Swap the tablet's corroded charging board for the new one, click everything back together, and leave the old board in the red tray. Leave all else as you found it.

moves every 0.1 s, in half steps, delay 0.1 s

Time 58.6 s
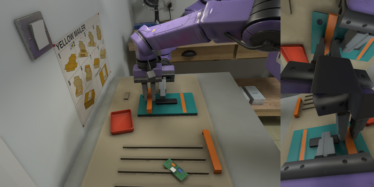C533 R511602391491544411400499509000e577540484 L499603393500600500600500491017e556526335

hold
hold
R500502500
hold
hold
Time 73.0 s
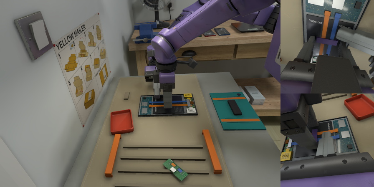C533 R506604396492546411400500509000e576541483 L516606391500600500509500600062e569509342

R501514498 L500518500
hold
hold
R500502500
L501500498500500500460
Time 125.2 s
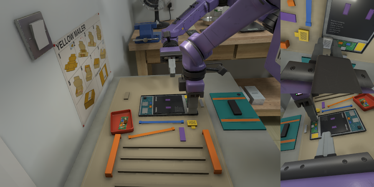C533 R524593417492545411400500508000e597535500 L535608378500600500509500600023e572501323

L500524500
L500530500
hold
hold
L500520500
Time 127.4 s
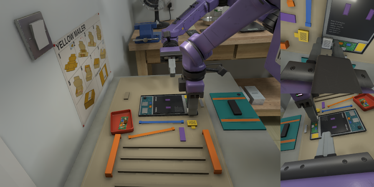C533 R524593417492545411400500508000e597535500 L535608378500600500509500600030e572501323

L495480474e506494470
L489480446e509492450
L486486423500502500500e508492436
L484500421e506496442
L486510432500502500503e501502455
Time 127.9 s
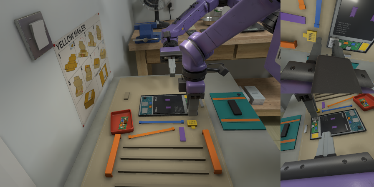C533 R524593417492545411400500508000e597535500 L533606372500600500509500600030e573500317

L491512458e499504476
L496508479e498502488
Le499502497
hold
hold
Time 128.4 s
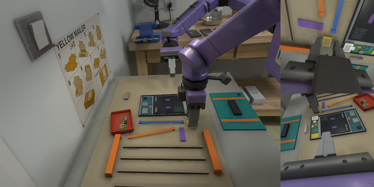C533 R524593417492545411400500508000e597535500 L532607363500600500510500600033e573500312

hold
hold
L500508500
L500516500
L500516500
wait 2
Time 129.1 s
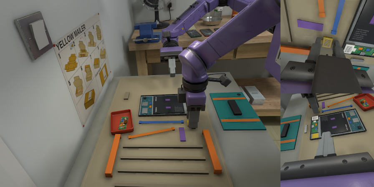C533 R524593417492545411400500508000e597535500 L532609363500600500510500600033e573501312

hold
L500500500500500500467
hold
hold
hold
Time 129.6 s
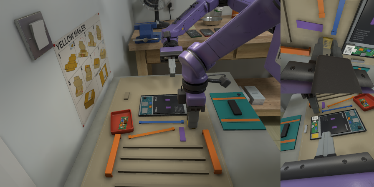C533 R524593417492545411400500508000e597535500 L532609363500600500510500600023e572501312

L501498503
L502486512
L505470526
L509460559
L513460591e504494555
L517468623500498500500e497504578
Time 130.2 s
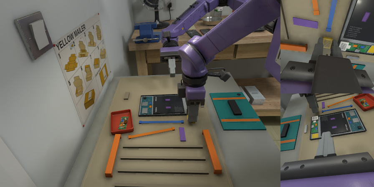C533 R524593417492545411400500508000e597535500 L532605368500600500510500600023e573500314

L520478639e493512592
L520494644e492522600
L520506637e490530600
L518520611
L514530579
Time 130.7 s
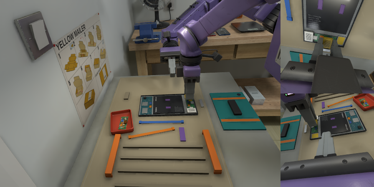C533 R524593417492545411400500508000e597535500 L536603393500600499509501600023e573502331

L507526546
hold
hold
hold
hold
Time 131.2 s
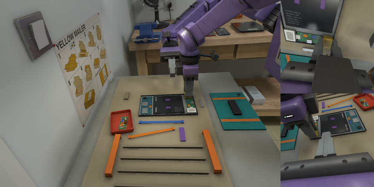C533 R524593417492545411400500508000e597535500 L537606401500600500509500600023e571506339

L500504500
L498508499
L498510499
L498510499
L500508500
L500508500
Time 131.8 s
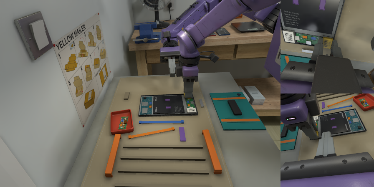C533 R524593417492545411400500508000e597535500 L537608401500600500509500600023e571507340

L500512500
L500518500
L500526500498498499500
L500532500
hold
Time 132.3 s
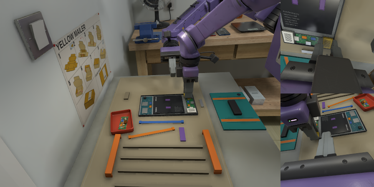C533 R525593416492545411400500508000e597535500 L537608401499600500508500600023e571507340

hold
L500520500
L500510500
L500500500
L500494500
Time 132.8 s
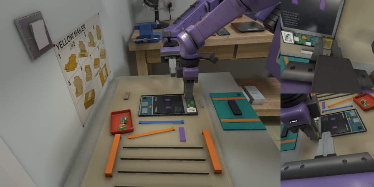C533 R525593417492545411400500508000e597535500 L537609401499600500508500600023e571507341

L500492500
hold
hold
hold
hold
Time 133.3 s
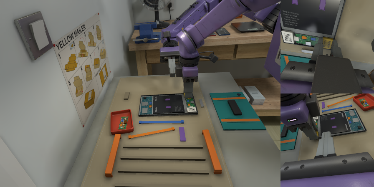C533 R524593417492545411400500508000e597535500 L537608401501600500508500600023e571507340

hold
L500502500
L500504500
hold
L501502498500500500510
L501500498500500500506
hold
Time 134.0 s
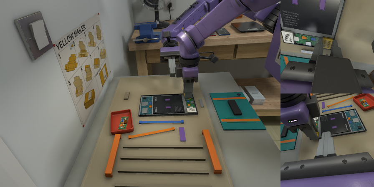C533 R524593417492545411400500508000e597535500 L537609401500600500508500600031e571507341

hold
L499498497
L496486494
L487472484500498500500
L471464460500494500500e497488460
L451464435500490500500
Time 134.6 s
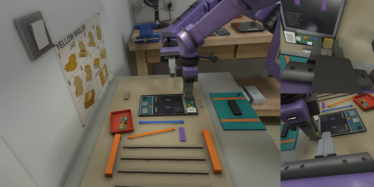C533 R524593417492545411400500508000e597535500 L536607400500600500508500600029e571506340

L434472411500486500500
L423480396500484500489
L417490389500482500500
L416496387500482500500
L414504386500482500500e476514436
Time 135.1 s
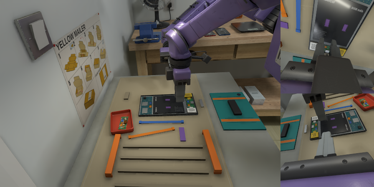C533 R524593417492545411400500508000e597535500 L524602385500600500499500600018e570504328

L416510387500482500500e475520438
L419518390500482500500e472526446
L426526399498484499500e475530455
L441532420498488499500
L460534445499492502500
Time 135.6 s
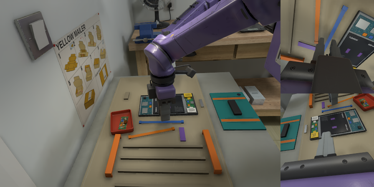C533 R524593417492545411400500508000e597535500 L508604364500600500487500599018e565508317

L478528470499496502500
hold
hold
hold
hold
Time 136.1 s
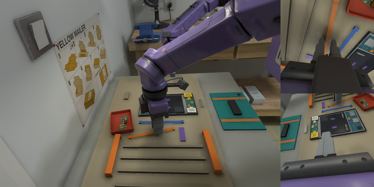C533 R524593417492545411400500508000e597535500 L503608357500600500484500599018e562511315

L500508500
L500516500
L500516500
hold
hold
L500502500
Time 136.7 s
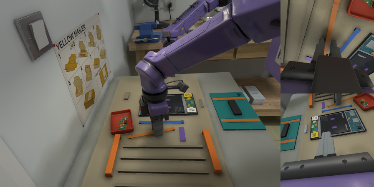C533 R524593417492545411400500508000e597535500 L503610357500600500484500599018e562512315

L500500500500502500497
hold
L500500500500500500497
L500500500500500500500
L500500500500500500497
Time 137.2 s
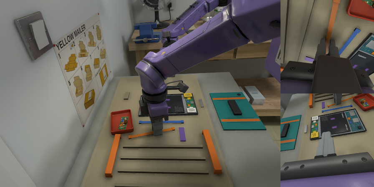C533 R524593417492545411400500508000e597535500 L503611357500600500485500599012e562512315

hold
L502496501
L503482503
L509462514500502500500
L525448540500508500500
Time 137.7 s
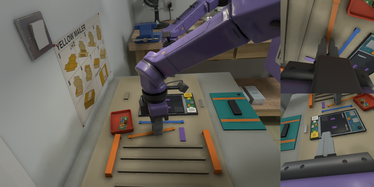C533 R524593417492545411400500508000e597535500 L503610357500600500485500599009e562512315

L543442571500516500500
L559454599500522500500e521476539
L570472616500526500500e517484550
L574498622500528500500e509494559
L570516616501526498500e504502564
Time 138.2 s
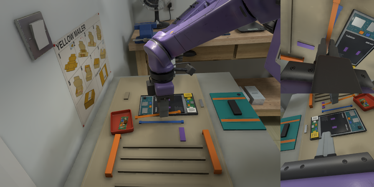C533 R524593417492545411400500508000e597535500 L511601370499600500494500600009e566507320

L558532592501522498500e498510558
L540538566e494516543
L524530538500508500500
L510518517500504500500
hold
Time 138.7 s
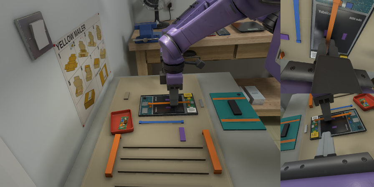C533 R524593417492545411400500508000e597535500 L521606387500600499508501600009e566509331

hold
L502500501
hold
L500500500500500500496
L500504500
L500508500
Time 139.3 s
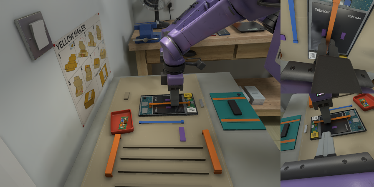C533 R524593417492545411400500508000e597535500 L522607388500600500508500600009e566509331

L500510500502498501509
L500510500
L500508500
L500506500500500500509
hold
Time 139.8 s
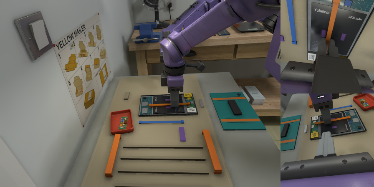C533 R524593417492545411400500508000e597535500 L521608388500600500508500600009e565510331

L500502500500500500510
L500500500500500500504
L500500500500500500497
hold
hold
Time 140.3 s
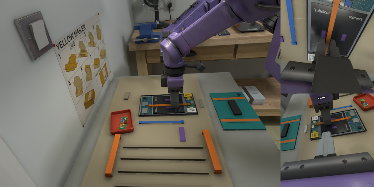C533 R524593417492545411400500508000e597535500 L521609388500600500508500600017e565510331

L500496500500500500497
L500490500
L500490500500500500496
hold
hold
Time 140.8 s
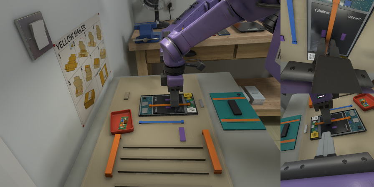C533 R524593417492545411400500508000e597535500 L521608388500600500508500600012e566509331

hold
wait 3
L493500501500500500487
L485500500
L485504500
L489508500
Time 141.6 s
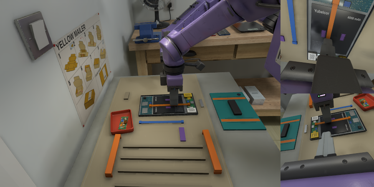C533 R524593417492545411400500508000e597535500 L520608388500600500508500600000e565510331

L496516500
L498520499
L500524500
L500532500
hold
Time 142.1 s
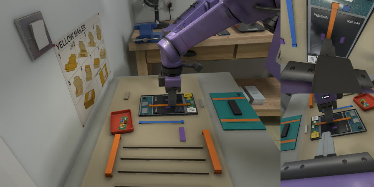C533 R525593417492545411400500508000e597535500 L520609388499600500508500600000e564511332

hold
L500520500
L500508500
L500498500
L500488500
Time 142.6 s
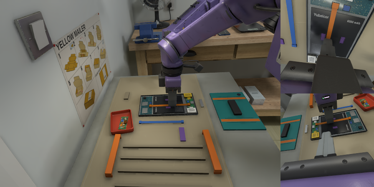C533 R525593417492545411400500508000e597535500 L520609388499600500508500600000e564511332

L500486500
hold
hold
hold
hold
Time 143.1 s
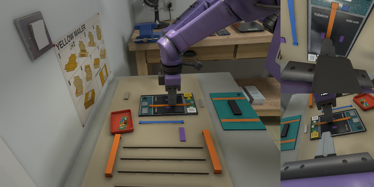C533 R524593417492545411400500508000e597535500 L520607388500600500508500600000e565510332

hold
L496492490
L491484475500500500518
L480482447500502500500e498492456
L473488422e496494440
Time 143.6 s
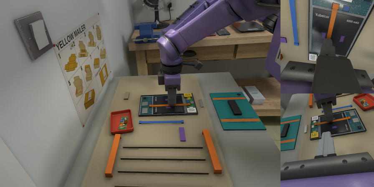C533 R524593417492545411400500508000e597535500 L519606387500600500508500600000e565509331

L466498407
L466510402500504500500
L472518420
L481524441
L489520468
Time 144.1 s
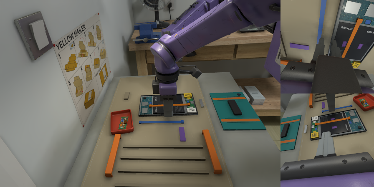C533 R524593417492545411400500508000e597535500 L513606372500600500510500600018e564509320

hold
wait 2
L501500498
hold
L500502500
L500508500
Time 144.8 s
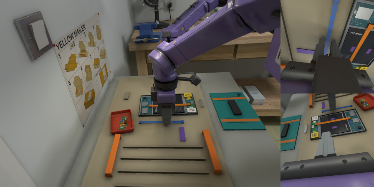C533 R524593417492545411400500508000e597535500 L512608367500600500510500599018e564510318

L498516499
L498516499
hold
hold
hold
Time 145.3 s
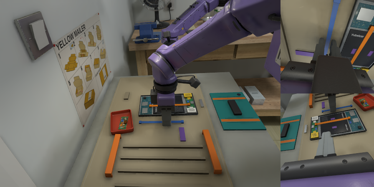C533 R524593417492545411400500508000e597535500 L512611367500600500510500599018e563511318

L500500500500500500497
hold
L500500500500500500497
hold
L502500501500500500497
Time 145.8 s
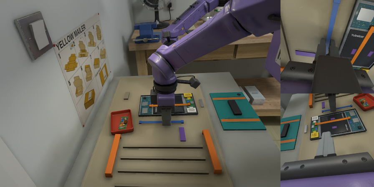C533 R524593417492545411400500508000e597535500 L512611367500600500510500599012e563511318

hold
L501496503
L504484510
L509472525500498500500
L522464558e510486528
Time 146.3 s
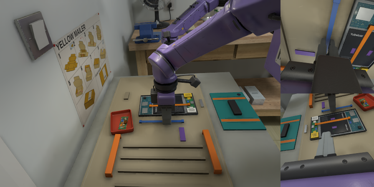C533 R524593417492545411400500508000e597535500 L512610368500600500510500599009e563511318

L537464590e512488550
L546474616500498500500e512494567
L549486621
L543504603500498500500
L532516577
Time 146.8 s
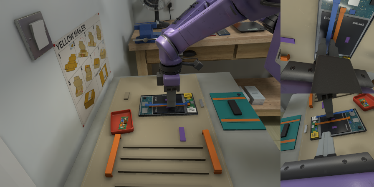C533 R524593417492545411400500508000e597535500 L520605388500600500508501600009e566509330

L518518546
hold
L503506508
hold
hold
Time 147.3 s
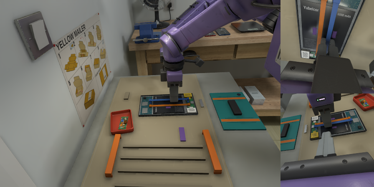C533 R524593417492545411400500508000e597535500 L522607394500600500508500600009e566510335

hold
L500504500500500500496
L500510500
L500512500
L500510500500498500509
L500506500
L500504500
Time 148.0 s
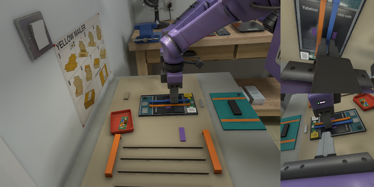C533 R524593417492545411400500508000e597535500 L522608394500600500508500600009e565511335

L500502500500500500500
L500502500500500500510
L500500500500500500504
L500502500500500500497
hold
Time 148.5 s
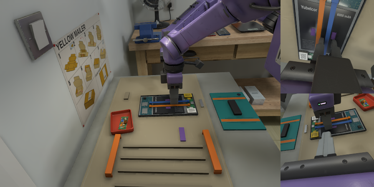C533 R524593417492545411400500508000e597535500 L522609394500600500507500600013e565511336

L501500498
L501496498500500500497
L501492498
L500492500
hold
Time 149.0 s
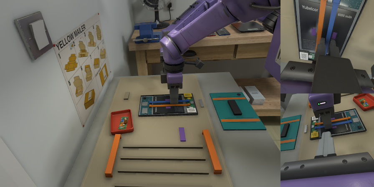C533 R524593417492545411400500508000e597535500 L522608393500600500507500600013e566511336

hold
L500498500
hold
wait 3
L492500499500500500486
L485500500500502500500
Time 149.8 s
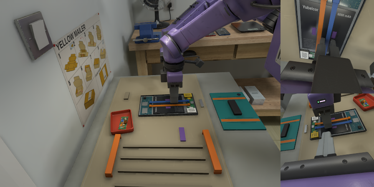C533 R524593417492545411400500508000e597535500 L522608394500600500507500600013e566511335

L485504500
L489508500
L496516499
L498520499
L500524500
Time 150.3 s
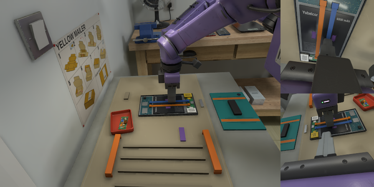C533 R524593417492545411400500508000e597535500 L520609394500600500508500600000e565512336

L500530500
hold
hold
L500520500
L500508500
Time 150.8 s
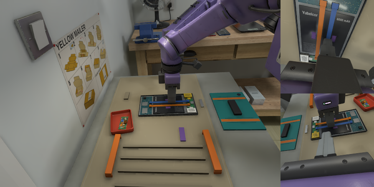C533 R525593416492545411400499508000e597535500 L520609394499600500508500600000e564513336

L500498500
L500488500
L500486500e499496491
hold
hold
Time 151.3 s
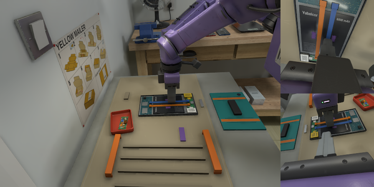C533 R524593417492545411400500508000e597535500 L520608394500600500508500600000e565512335

hold
hold
L514490497
L533478494500500500540
L567474488500500500540
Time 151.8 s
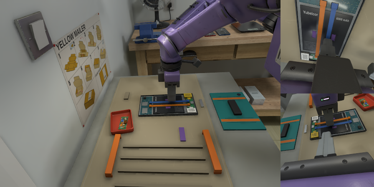C533 R524593417492545411400500508000e597535500 L520607394500600500508500600000e565512335

L597478483500502500540
L620492479500502500513
L625506479e551448480
L604520481
L577528486
